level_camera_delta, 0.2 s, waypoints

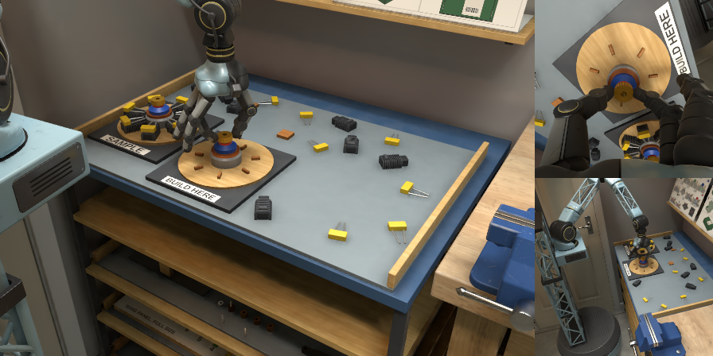R -100 611 1153, 0 100 0, -94 0 -34, 31, tips 0 -29 176, 30 94 176, 0 25 178, -30 103 173. Camera 718, 0 54 84, 100 0 0

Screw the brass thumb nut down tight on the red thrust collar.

R500501500500501500509t500495500i500511495m500506500r500507496
